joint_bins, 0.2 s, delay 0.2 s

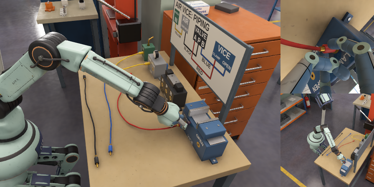R joints 28 32 75 41 33 -55, 669 -262 53, 62 1 -79, 79 1 62, 20, tips 0 28 101, 13 2 142, -13 0 142. Torso joints 106. Base. Camera 342 -771 711, 22 73 -64, 96 -28 1

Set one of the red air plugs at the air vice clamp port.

128 128 128 128 128 128 61 128 128 128 131 131 128 125 131 128 128 128 128 128
